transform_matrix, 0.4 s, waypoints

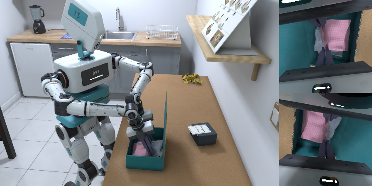R 632 -73 875, 25 26 -93, 70 61 36, 4. L 564 7 868, 30 21 -93, -70 -61 -36, 4. Base. Camera 1168 -776 1673, -58 67 -47, 75 66 0
right matrix: -0.665 0.703 0.252 0.632 0.746 0.612 0.261 -0.073 0.029 0.362 -0.932 0.875; gripper: 0.004
left matrix: 0.645 -0.704 0.297 0.564 -0.764 -0.610 0.212 0.007 0.031 -0.363 -0.931 0.868; gripper: 0.004
base: 0.000 0.000 0.000

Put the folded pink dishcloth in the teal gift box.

right matrix: -0.688 0.680 0.254 0.645 0.725 0.631 0.276 -0.065 0.028 0.374 -0.927 0.855; gripper: 0.000
left matrix: 0.675 -0.676 0.297 0.574 -0.737 -0.633 0.235 0.013 0.029 -0.378 -0.925 0.853; gripper: 0.001
